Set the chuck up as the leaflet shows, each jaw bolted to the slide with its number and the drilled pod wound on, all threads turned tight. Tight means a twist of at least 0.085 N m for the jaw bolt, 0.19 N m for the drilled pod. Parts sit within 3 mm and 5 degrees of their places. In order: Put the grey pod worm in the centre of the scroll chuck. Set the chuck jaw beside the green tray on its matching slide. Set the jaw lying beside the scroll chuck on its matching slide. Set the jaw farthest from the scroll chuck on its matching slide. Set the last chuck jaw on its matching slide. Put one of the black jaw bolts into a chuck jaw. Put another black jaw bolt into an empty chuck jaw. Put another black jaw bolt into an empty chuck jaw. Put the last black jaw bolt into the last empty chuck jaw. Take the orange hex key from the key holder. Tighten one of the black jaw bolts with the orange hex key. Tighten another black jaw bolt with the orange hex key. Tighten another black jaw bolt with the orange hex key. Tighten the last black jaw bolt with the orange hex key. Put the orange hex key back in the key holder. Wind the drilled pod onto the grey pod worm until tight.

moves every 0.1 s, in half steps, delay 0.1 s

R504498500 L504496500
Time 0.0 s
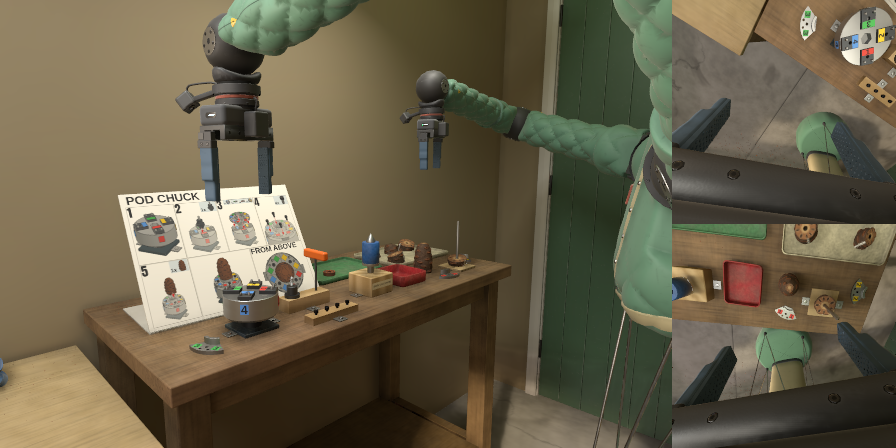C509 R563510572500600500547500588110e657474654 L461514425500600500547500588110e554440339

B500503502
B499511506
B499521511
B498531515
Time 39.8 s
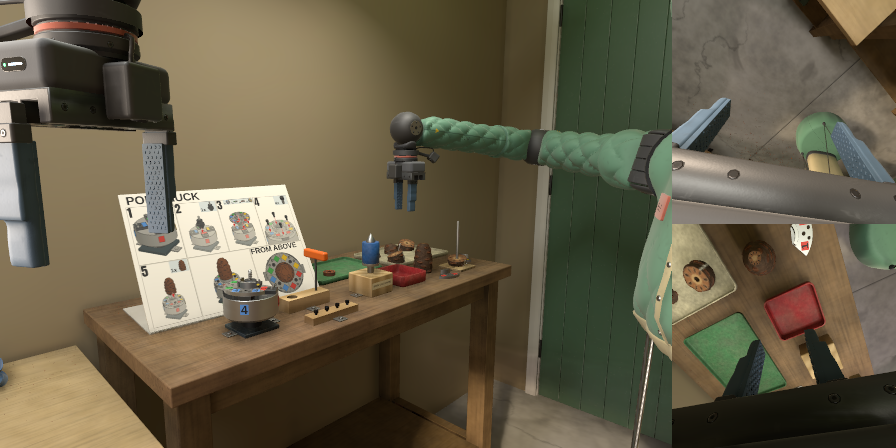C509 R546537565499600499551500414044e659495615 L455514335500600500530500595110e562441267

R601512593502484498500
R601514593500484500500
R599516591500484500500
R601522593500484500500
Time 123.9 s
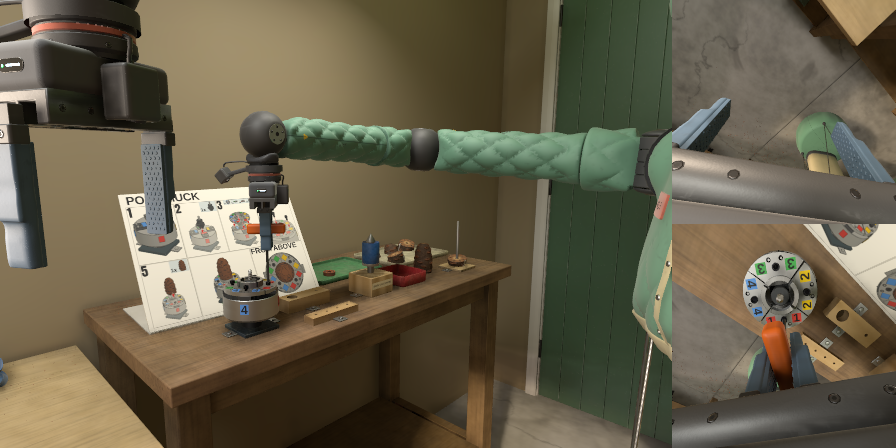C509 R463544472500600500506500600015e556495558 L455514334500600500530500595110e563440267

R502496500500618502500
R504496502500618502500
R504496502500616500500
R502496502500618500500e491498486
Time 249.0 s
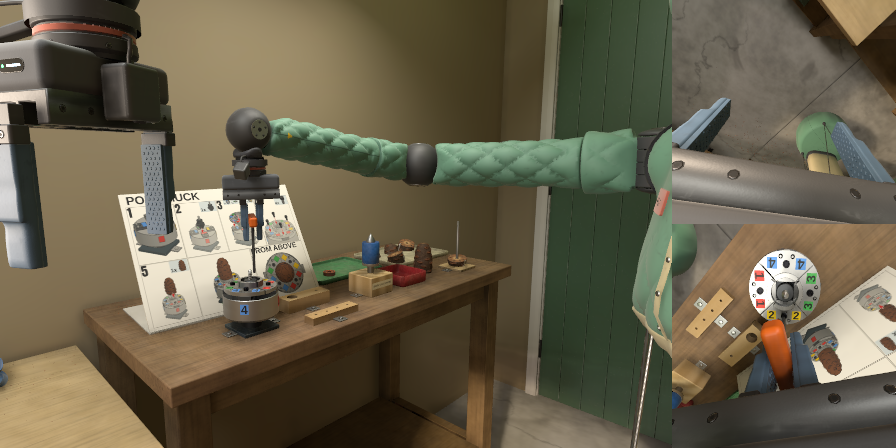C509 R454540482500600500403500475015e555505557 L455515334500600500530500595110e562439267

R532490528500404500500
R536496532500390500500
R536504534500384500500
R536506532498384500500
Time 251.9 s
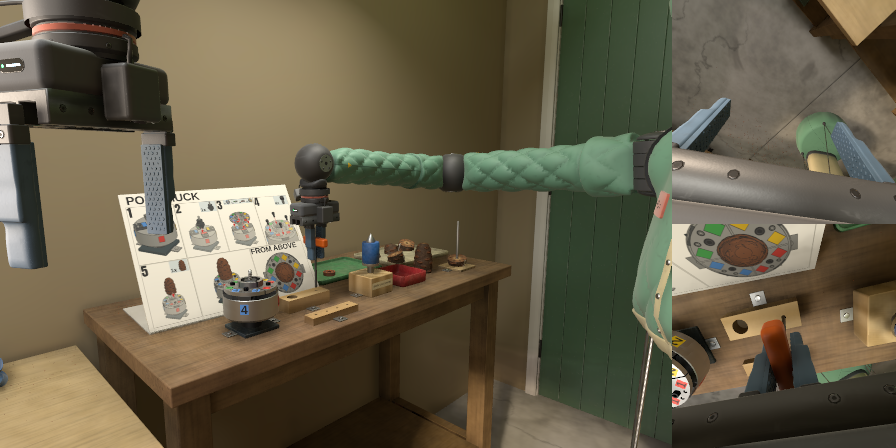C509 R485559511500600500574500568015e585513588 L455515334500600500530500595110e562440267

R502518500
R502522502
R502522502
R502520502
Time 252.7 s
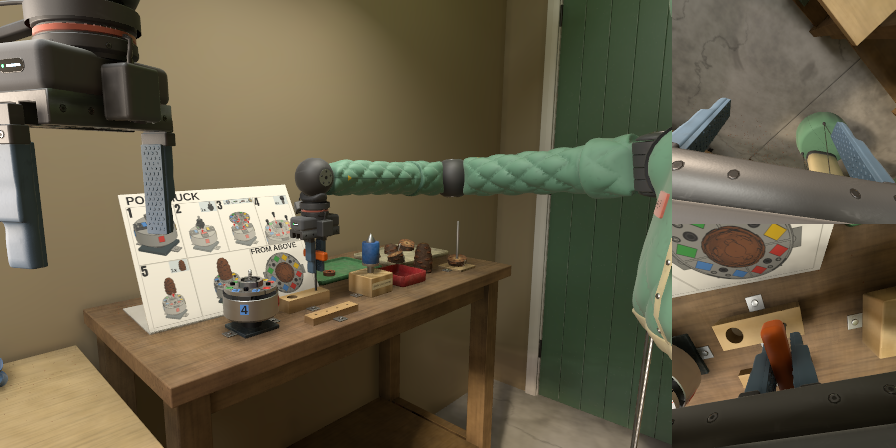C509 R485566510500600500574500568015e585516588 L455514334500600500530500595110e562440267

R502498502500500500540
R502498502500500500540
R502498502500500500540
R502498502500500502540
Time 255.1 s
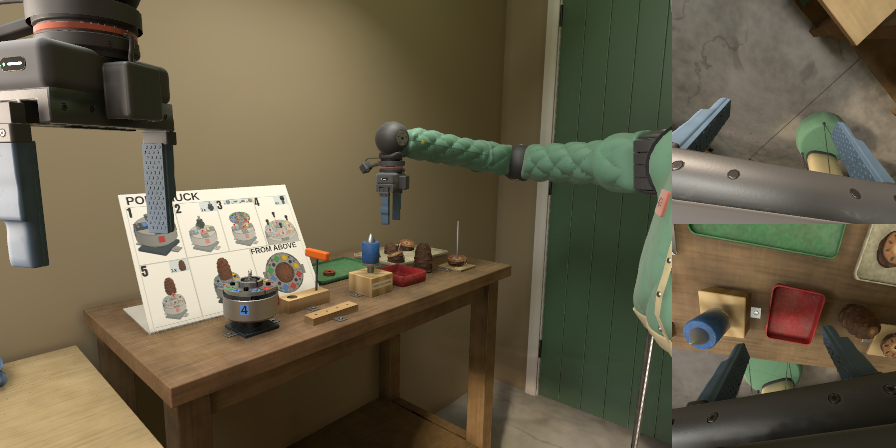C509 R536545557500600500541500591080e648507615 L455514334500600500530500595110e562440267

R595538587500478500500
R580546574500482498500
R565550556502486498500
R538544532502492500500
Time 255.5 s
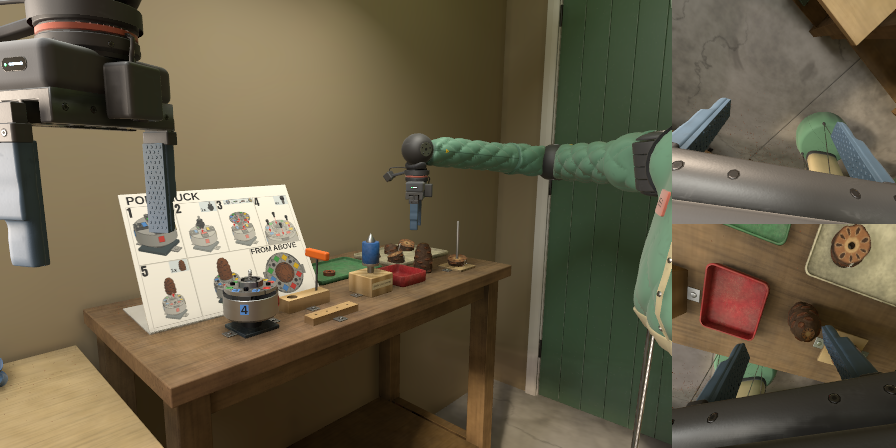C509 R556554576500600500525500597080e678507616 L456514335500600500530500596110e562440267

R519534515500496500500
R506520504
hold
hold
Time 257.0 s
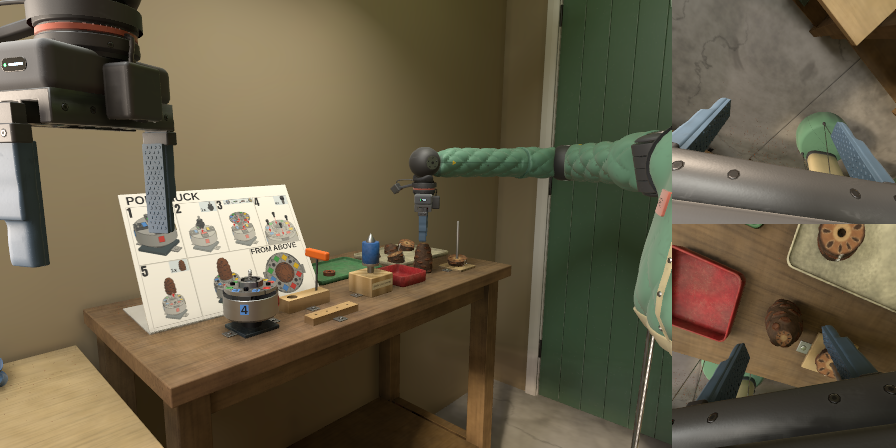C509 R560560579500600500523500597080e681507615 L455514335500600500530500595110e562440267

R504538498
R504554498
R502562500e488506503
R502560500
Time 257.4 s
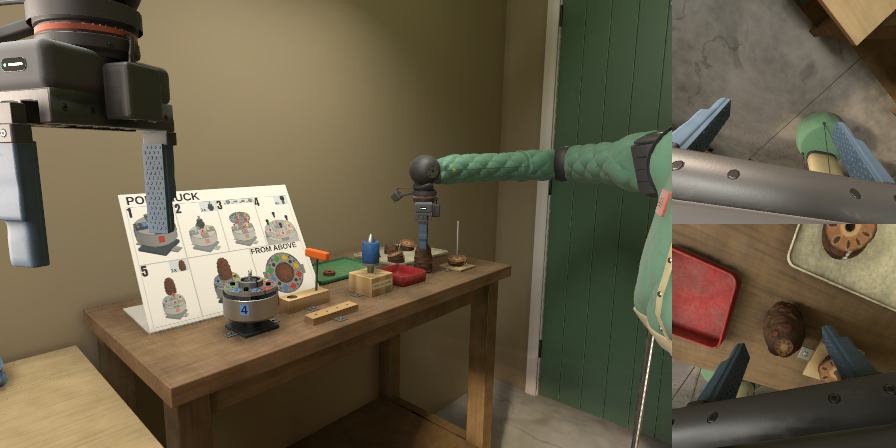C509 R560568579500600500523500597080e681508615 L455514335500600500530500595110e562440267

R502548500
R502532498
R502516498
hold
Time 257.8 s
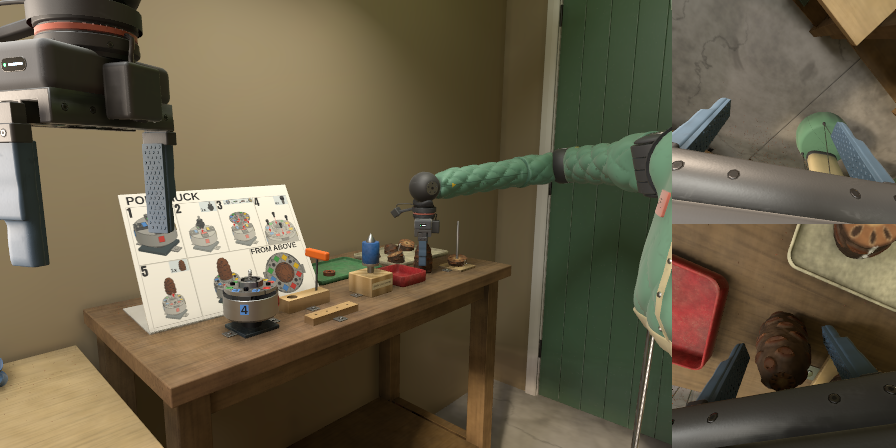C509 R560578579500600500523500597080e681509615 L455514335500600500530500595110e562440267

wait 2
R502496500500500500460
R502498500500500500460
R502498500500500500460
hold
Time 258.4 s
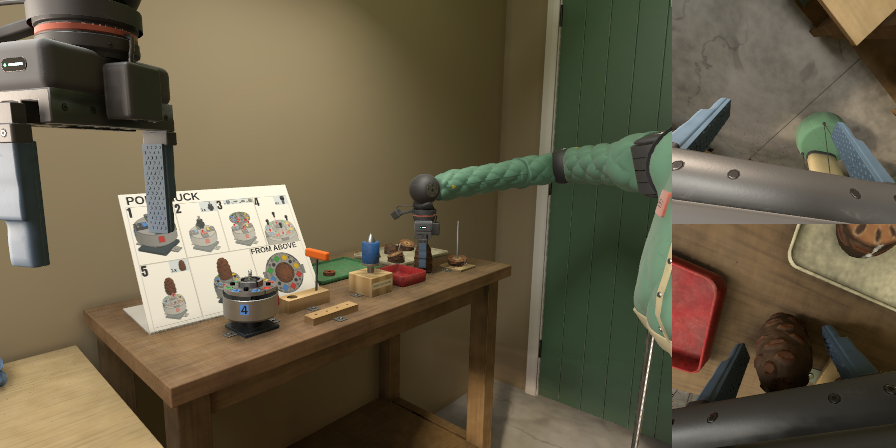C509 R560579579500600500523500597080e681510615 L455514335500600500530500595110e562440267

R502496498500500500460
R502496498500500502490
R502488500500500502490
R502476500500500500490
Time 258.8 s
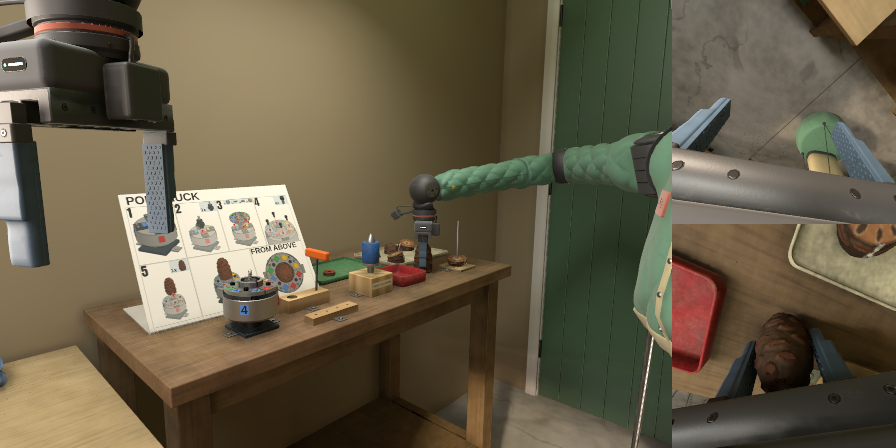C509 R560579579500600500523500597054e681510615 L455514335500600500530500595110e562440267

R496452494
R489422487500498500500
R472402469500494500500
R451394447500492500500
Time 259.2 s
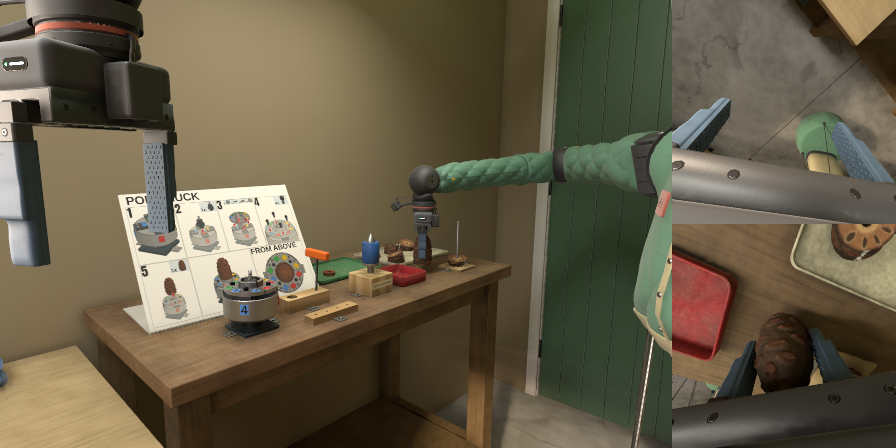C509 R559571578499600500522500598054e680508615 L455514335500600500530500595110e562440267

R432400428502488500500
R421414418502486500500e370490499
R413424411500484500500
R411434407500484500500
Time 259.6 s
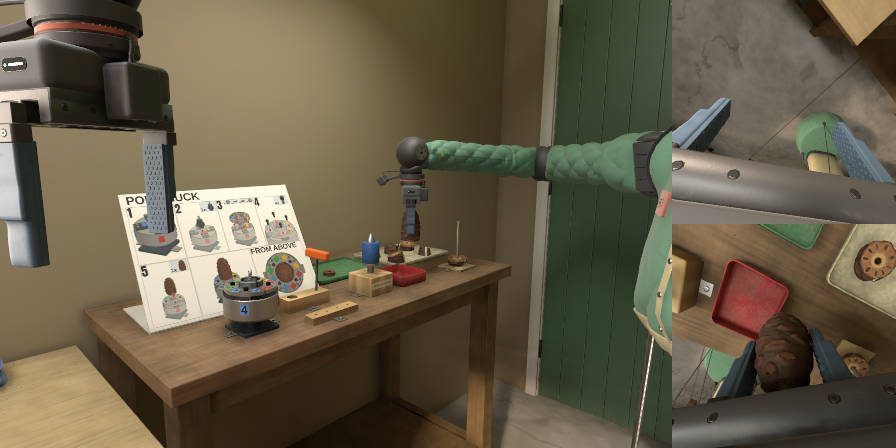C509 R546552565500600500514500599054e662507616 L455514335500600500530500595110e562440268

R411446405500484500500
R406450401500484500500
R407456403500484500500e352490460
R404462401500484502500e355488452
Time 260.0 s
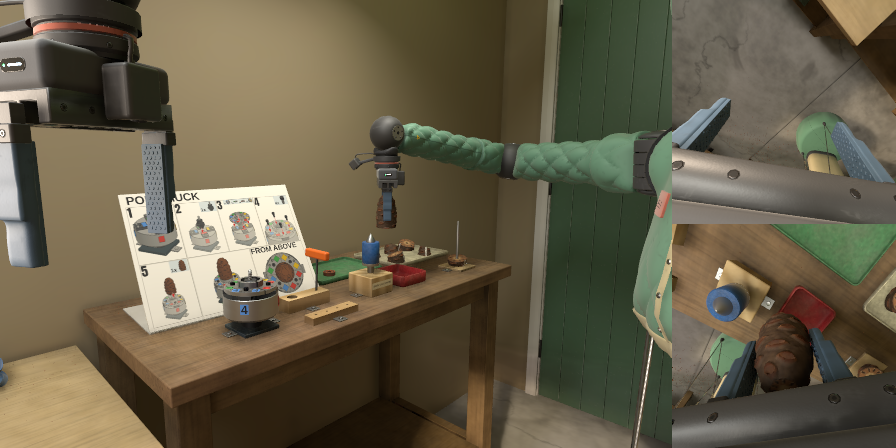C509 R525539543500600500502500600054e626505610 L455514335500600500530500595110e562440267

R404466399500484502500e357486442
R406472401498484502500e366488437
R404476401498482502500
R404480401500482502500
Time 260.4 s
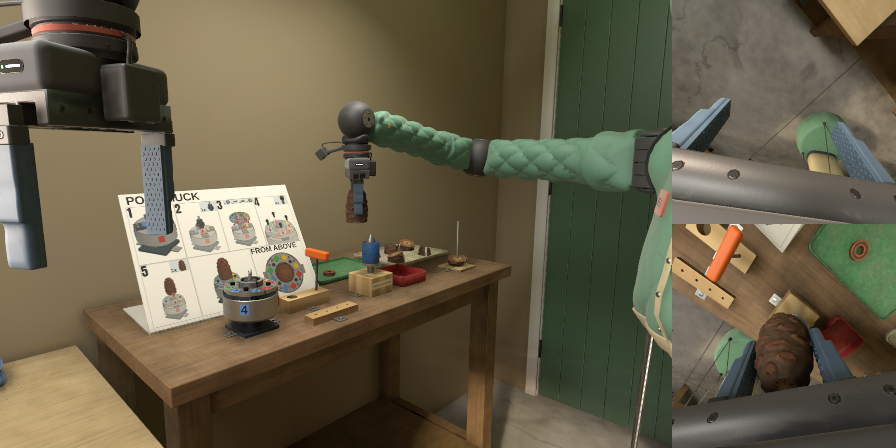C509 R507533525500600500492500600054e605502601 L455515334500600500530500595110e562440267

R405484403500482502500
R405488403500484500500
R400494399500484500500
R400500399500482502500
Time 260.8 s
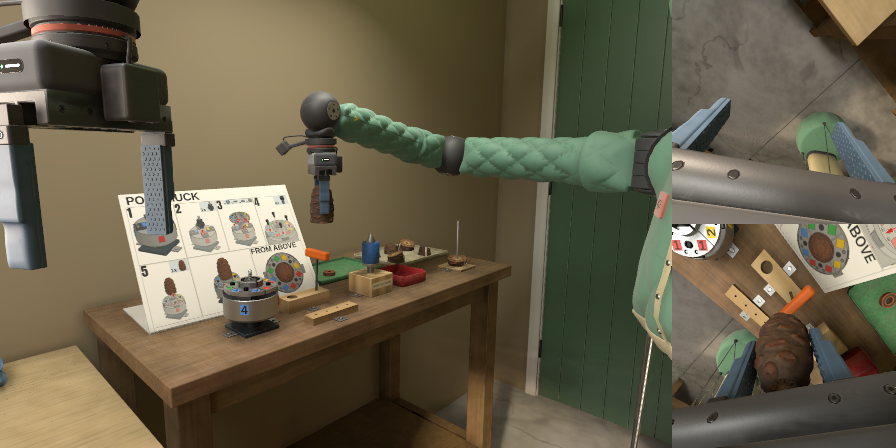C509 R486531504500600500479500598054e581500585 L455515334500600500530500595110e562440267

R402510401500482502500
R405520403500482502500
R415534413498484502500
R430550430498488502500
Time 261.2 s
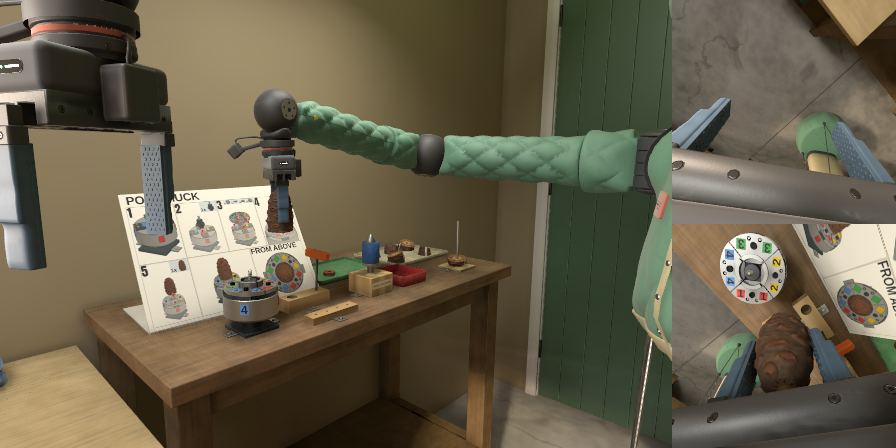C509 R465533483501600501467500594054e560499564 L455515334500600500530500595110e562440267

R454552456500492502500
R477546479
R494532494
hold
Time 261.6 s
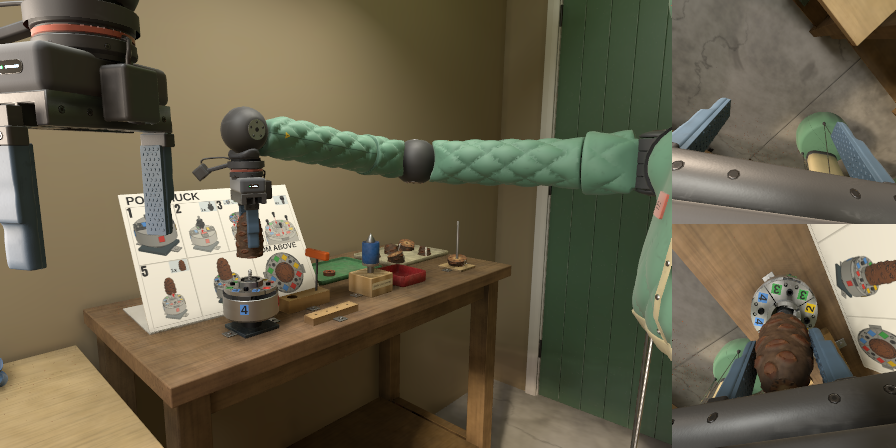C509 R454543472500600501461500592054e552504552 L455515334500600500530500595110e563440267

hold
hold
hold
hold
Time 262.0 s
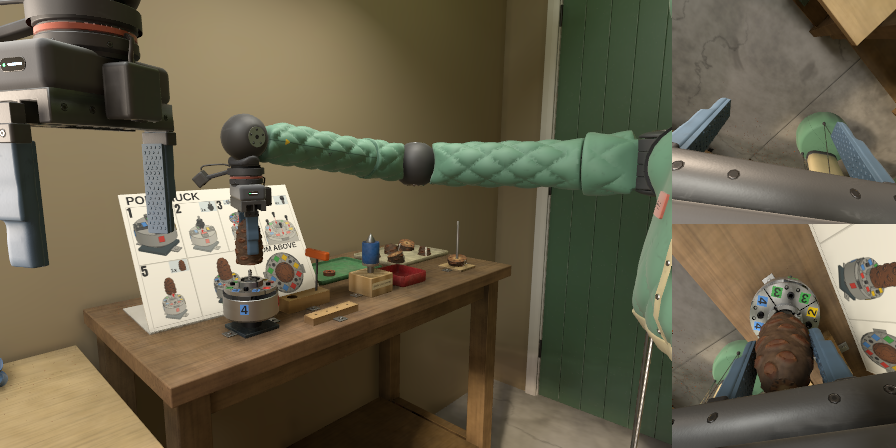C509 R454545472500600500461500592054e552505552 L455514334500600500530500595110e563440267

hold
R502496506
hold
hold
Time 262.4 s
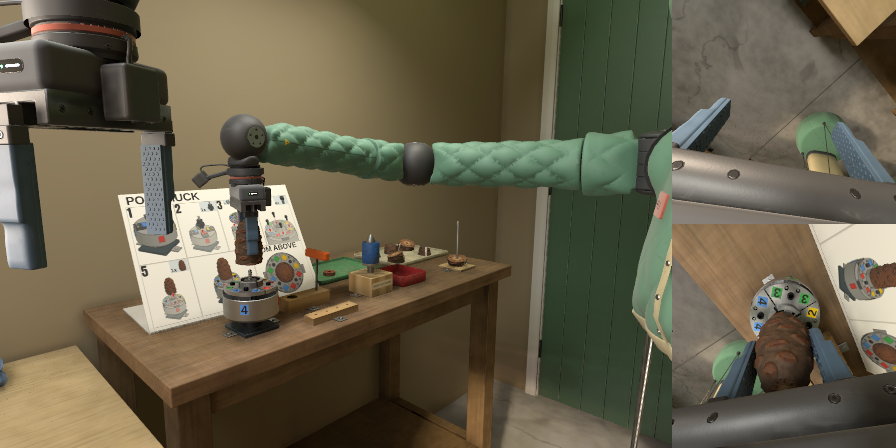C509 R454545472500600500461500592054e552505552 L455515334500600500530500595110e563440267

R504496502
hold
hold
R502504502
R502516502
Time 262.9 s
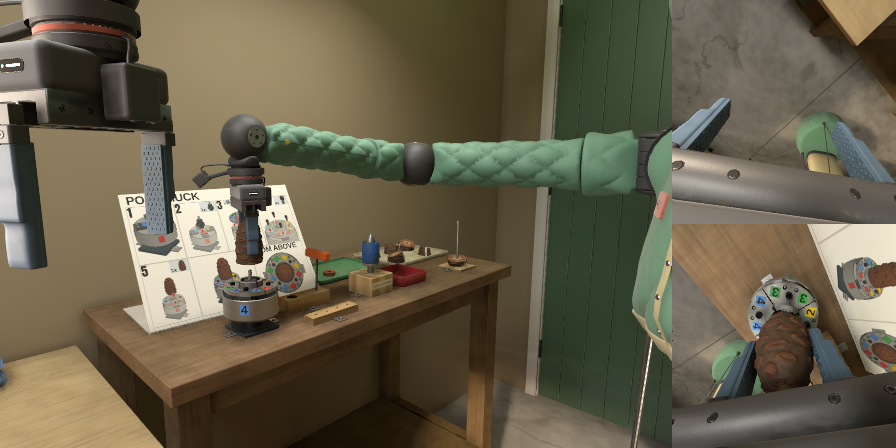C509 R454546472500600500461500592054e552505552 L455515334500600500530500595110e563440267

R502522500
R502518500
R502512500
R504512502
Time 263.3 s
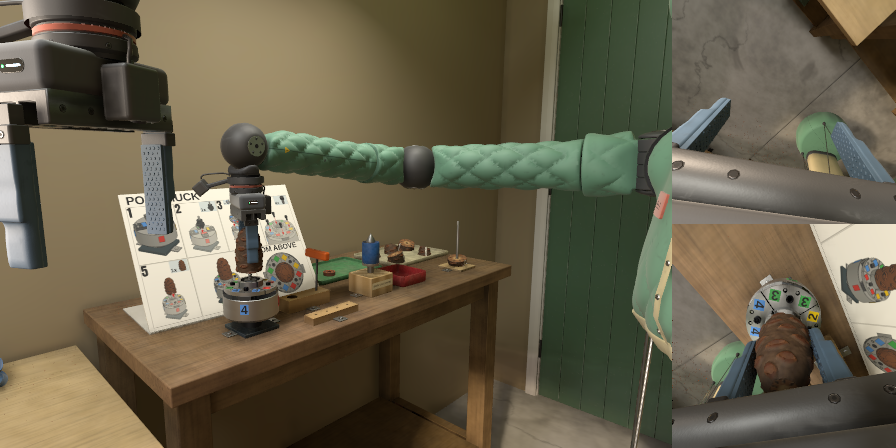C509 R454550472500600500461500592054e552507552 L455515334500600500530500595110e563440267

R504506502498500502500
hold
hold
hold
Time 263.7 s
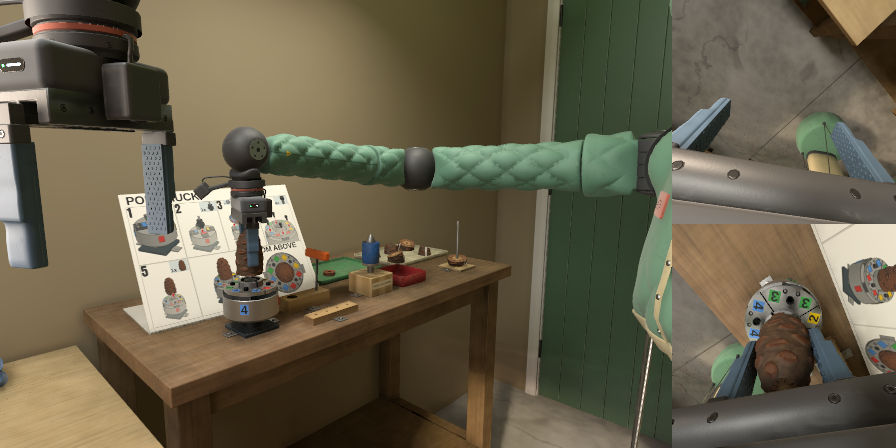C509 R454551472499600500461500592054e552508553 L455514334500600500530500595110e563440267

R502502502500544500500
R502502502500590500500
R504502504500612500500
R504502504498616500500
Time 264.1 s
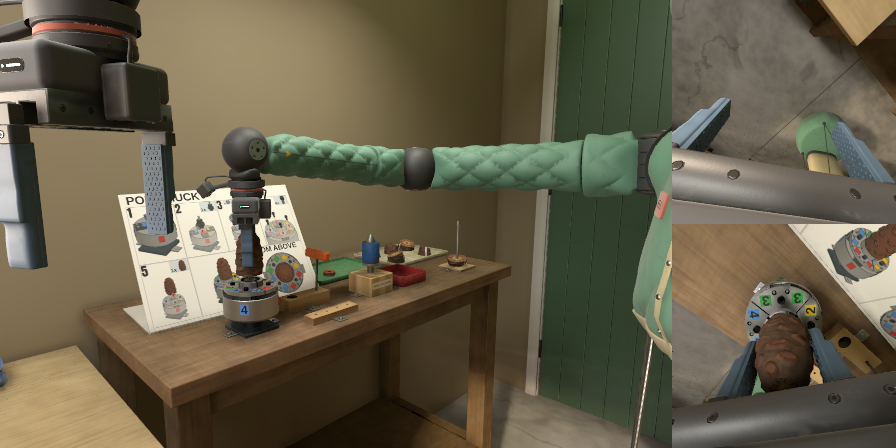C509 R454551472499600500510500599054e552508553 L455515334500600500530500595110e562440267

R504502504498616500500
R504502504500616500500
R504502504500614500500
R504502504500616500500
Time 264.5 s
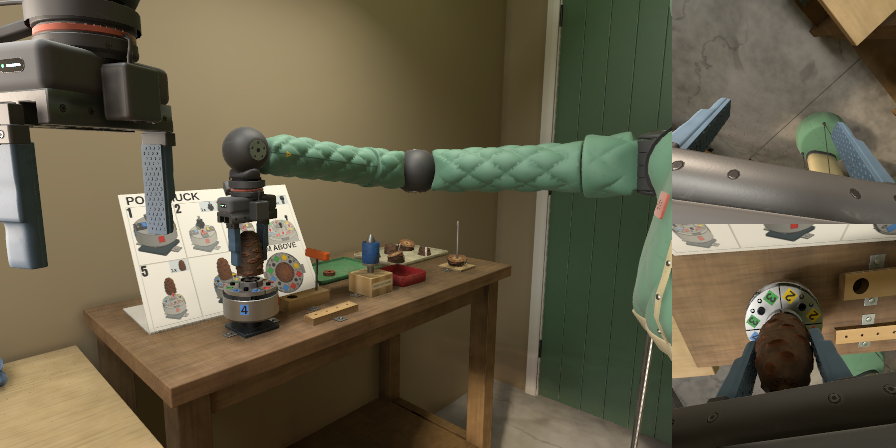C509 R454551472499600500573501568054e552509553 L455514334500600500530500595110e562440267

R504502504500616500500
R504502502500618498500
R504502502500618500500
R504502502500616500500
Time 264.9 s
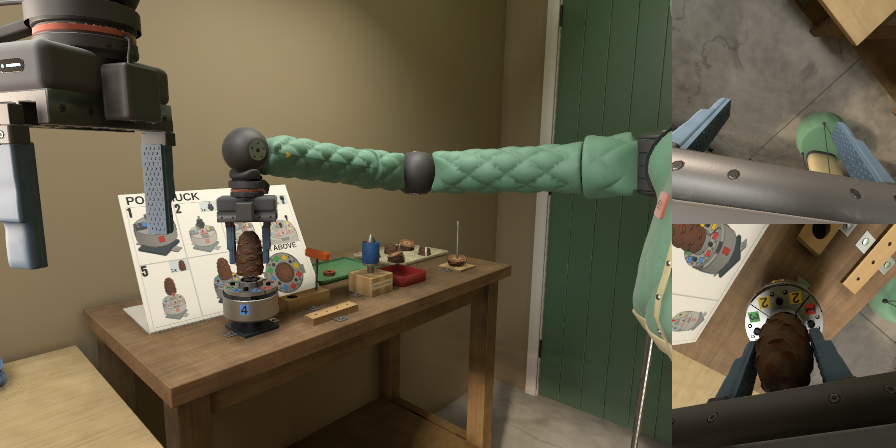C509 R454551473500600500600500494054e552511552 L455515334500600500530500595110e562440267

R504502504500616500500
R504502504500618500500
R504502502500614500500
R504502502500618500500
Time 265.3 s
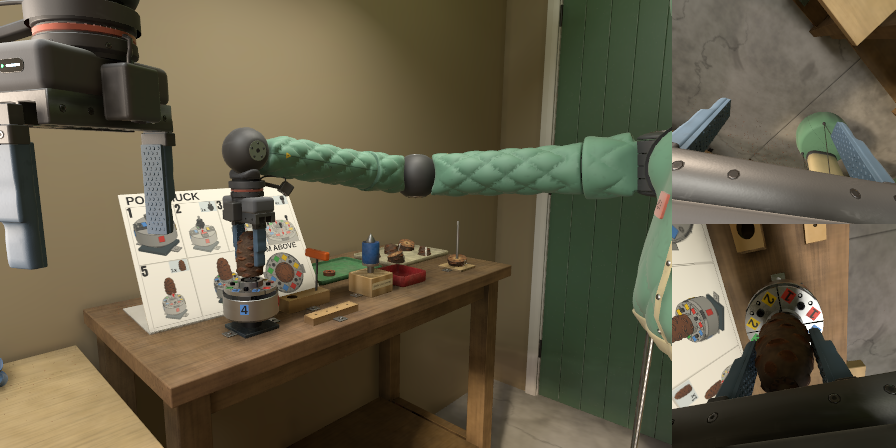C509 R454551472500600500556500417054e552513552 L455515334500600500530500595110e562440267

R504502502500618500500
R504502502500618500500
R504502502502616500500
R504502502502614500500
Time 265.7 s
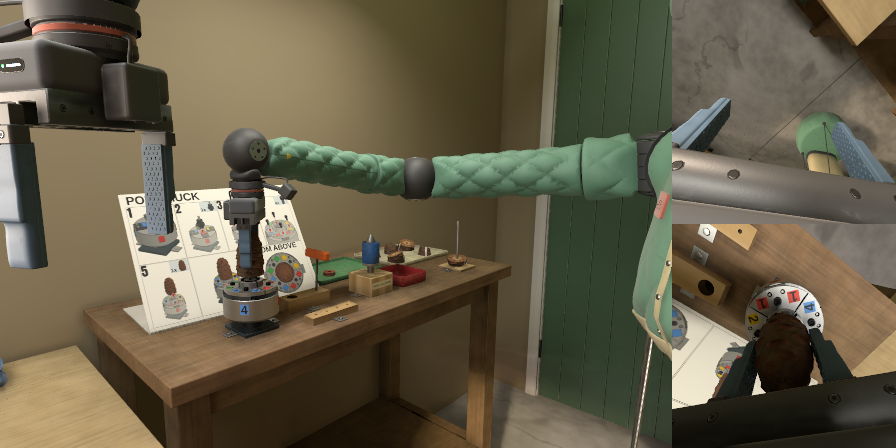C509 R454551472499600499487499401054e552515552 L455514334500600500530500595110e562440267

R504502502500616498500
R504502504500618498500
R504502502500620498500
R504502502500618498500
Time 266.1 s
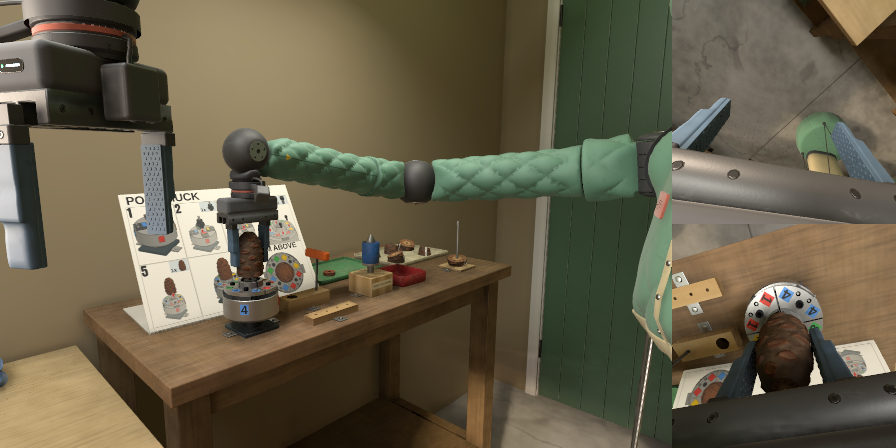C509 R454552472499600499419499442054e552517552 L455515334500600500530500595110e562440267

R504502502500614498500
R504502502500618500500
R504502502500616500500
R502502502500582498500
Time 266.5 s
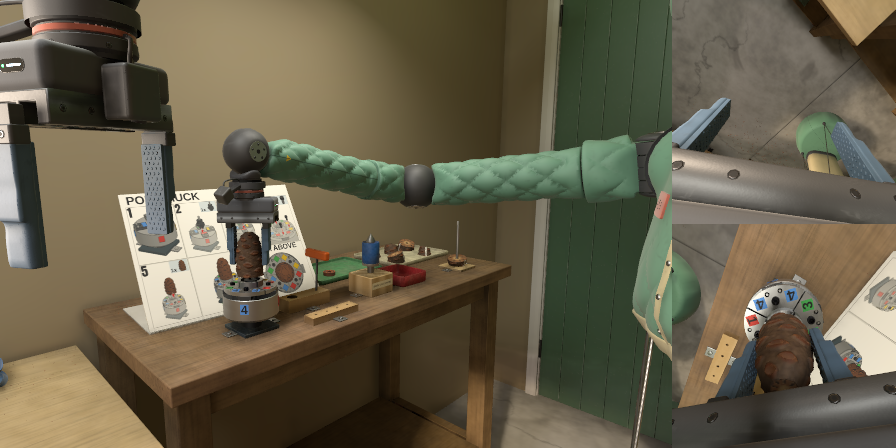C509 R454552472499600500402499519054e552519551 L455514334500600500530500595110e562440267

R502502502500542498500
hold
hold
R504502502500500500514
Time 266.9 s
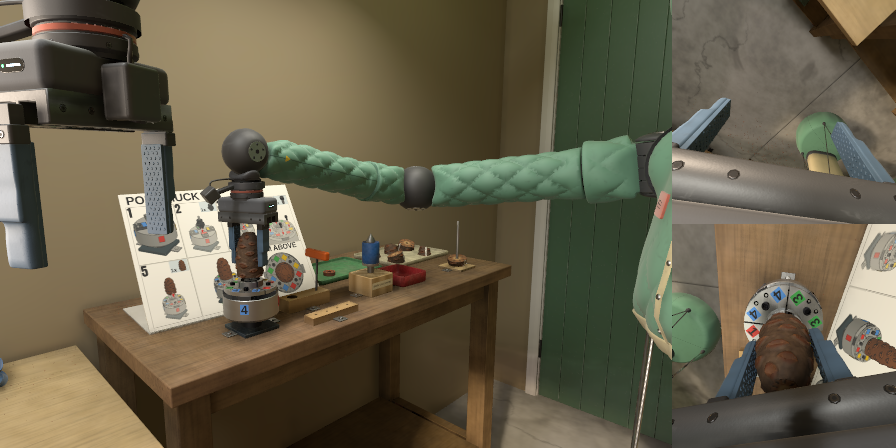C509 R454552472500600500411500545054e552520550 L455514334500600500530500595110e562440267

hold
hold
hold
R504496500500498500500
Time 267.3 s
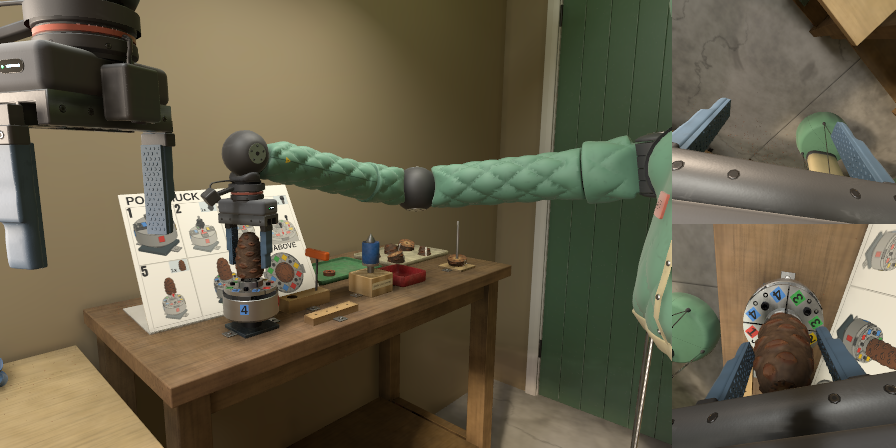C509 R454553473500600500411500545068e552521550 L455515335500600500530500595110e562440267

R504494500500468500500e494458496
R504496500500424500500e494424502
R502492504500394502500
R504498502500386500500
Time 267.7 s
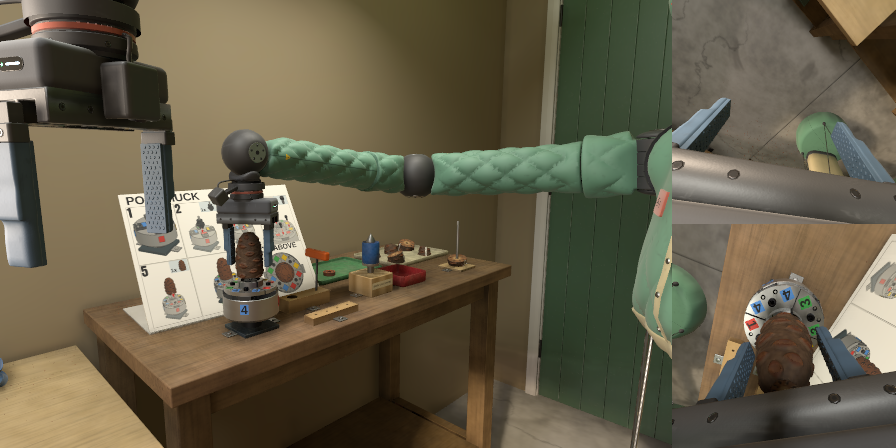C509 R454552472500600500401500512068e552512552 L455514334500600500530500595110e562439267

R502498502500384500500
R502498502500386500500
R502498502500384500500
R504496502500384502500
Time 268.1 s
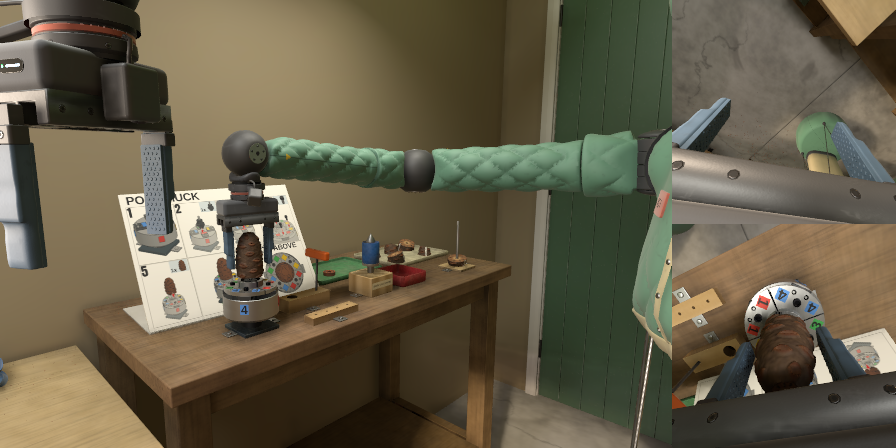C509 R454553473500600500423500436068e552509553 L455515334500600500530500595110e562440267

R504496502500386502500
R504496502500386500500
R502496502500384500500
R502496502500386500500
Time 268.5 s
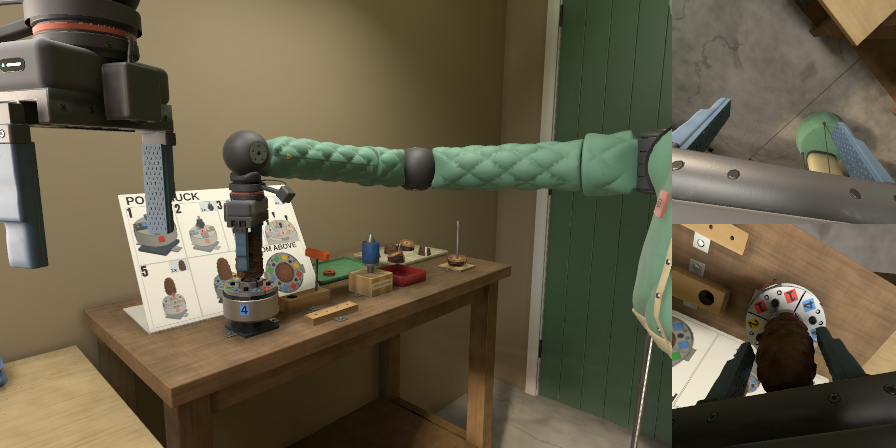C509 R454552473500600500494500400068e552508553 L455514334500600500530500595110e563440267

R502496502500386500500
R504498502500386500500
R504498502500384500500
R502498502500386500500
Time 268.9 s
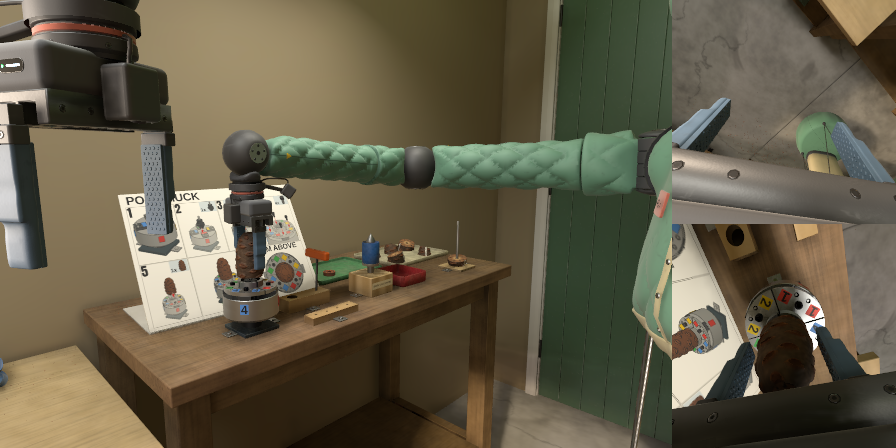C509 R454553473500600500569500427068e552507553 L455515334500600500530500595110e562440267

R502496500500384500500
R502496500500384500500
R502496502500384500500
R502498502500386500500
